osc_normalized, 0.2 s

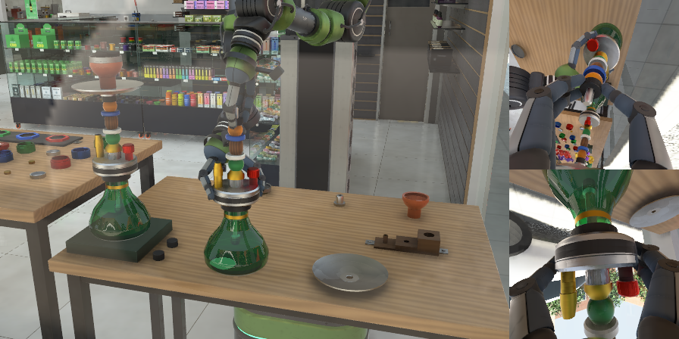R 681 -39 876, 64 45 -62, -58 82 -1, 94, tips 0 -53 145, 12 58 146, -12 57 146. L 683 -32 1039, -14 -17 -98, 99 -4 -14, 22, tips 0 17 145, 12 -21 146, -12 -23 146. Base. Camera 1701 316 1277, -91 -27 -31, -29 96 0

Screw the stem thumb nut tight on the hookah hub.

[0.000, 0.000, 0.000, 0.000, 0.000, 0.000, -0.25, 0.000, 0.000, 0.000, 0.000, 0.000, 0.000, 0.000, 0.000, 0.000, 0.001, -0.003, -0.001, -0.004, -0.002, -0.040, 0.88, 0.000, 0.000, 0.000, 0.000, 0.000, 0.000, 0.000, 0.000, 0.000, 0.000, 0.000, 0.000]
